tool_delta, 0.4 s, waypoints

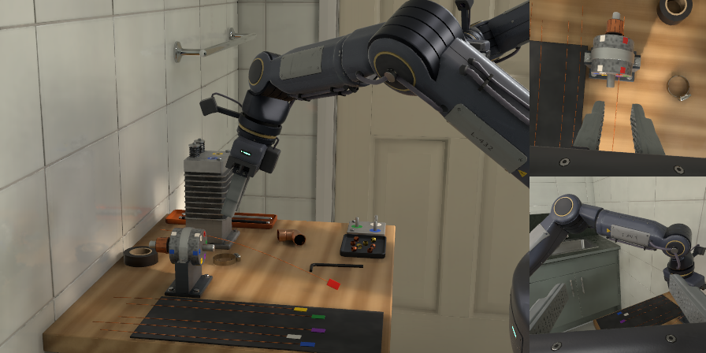R 279 126 1328, -59 7 -81, -81 -4 59, 110. L -53 351 1236, -32 95 6, 17 0 99, 28. Camera 491, 0 24 97, 100 0 0

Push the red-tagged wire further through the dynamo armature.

R500500500500500500500 L478500434500501500512
